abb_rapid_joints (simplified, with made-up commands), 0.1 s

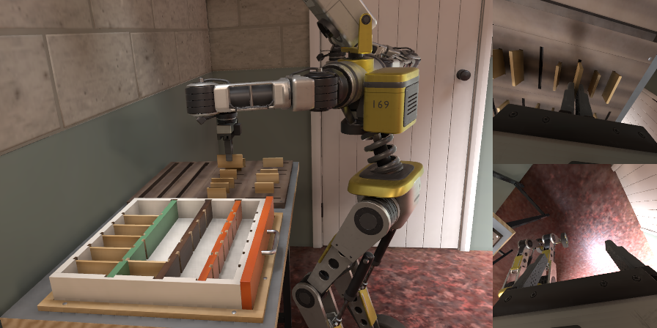R joints 97 96 -71 126 106 -112 32, 270 -395 211, 0 0 -100, 0 -100 0, 110. L joints 91 43 -97 110 88 -84 92, 413 155 63, 0 0 -100, 43 -90 0, 5. Torso joints 387. Base. Camera -431 1212 455, 57 -77 -30, -82 -58 -6
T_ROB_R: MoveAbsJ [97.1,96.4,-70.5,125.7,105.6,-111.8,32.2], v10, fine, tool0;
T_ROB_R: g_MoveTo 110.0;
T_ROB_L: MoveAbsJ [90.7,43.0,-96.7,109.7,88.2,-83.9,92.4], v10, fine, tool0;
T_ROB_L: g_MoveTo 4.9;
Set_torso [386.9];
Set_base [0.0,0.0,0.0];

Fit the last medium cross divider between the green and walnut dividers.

T_ROB_R: MoveAbsJ [97.1,96.4,-70.5,125.7,105.6,-111.8,32.3], v10, fine, tool0;
T_ROB_L: MoveAbsJ [93.7,48.8,-94.5,113.3,91.6,-87.5,90.2], v300, fine, tool0;
T_ROB_L: g_MoveTo 0.0;
